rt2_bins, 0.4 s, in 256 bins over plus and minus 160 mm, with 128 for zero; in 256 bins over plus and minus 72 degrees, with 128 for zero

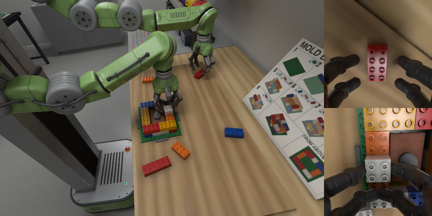R 467 -83 873, 0 0 -100, -100 -6 0, 24, tips 18 -19 145, 18 21 145, -18 5 140, -18 -4 140. L 673 167 859, 0 0 -100, 61 -79 0, 50, tips 18 33 147, 18 -33 146, -18 -33 146, -18 33 147. Base. Camera 439 -561 1356, 1 70 -72, 99 -10 -9

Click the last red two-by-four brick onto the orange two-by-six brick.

0 128 128 130 128 128 128 235 127 108 140 127 155 149 128 145 141 128 112 140 128 128 118 128 128 128 177 128 122 128 128 134 129 128 134 128 128 121 128 128 128 128
